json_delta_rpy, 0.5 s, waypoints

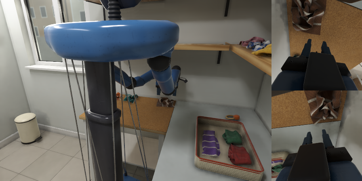R 686 -155 919, 10 3 -99, 96 24 11, 38. L 645 -21 919, 11 3 -99, -97 -24 -11, 37. Base. Camera -690 -493 1460, 83 44 -35, 46 -89 -2

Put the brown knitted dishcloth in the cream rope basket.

{"right": {"position": {"x": 2.1, "y": 6.6, "z": -94.3}, "rotation": {"roll": -1.4, "pitch": 2.6, "yaw": 9.4}}, "left": {"position": {"x": 3.6, "y": 7.7, "z": -95.4}, "rotation": {"roll": -1.1, "pitch": 3.3, "yaw": 3.3}}}
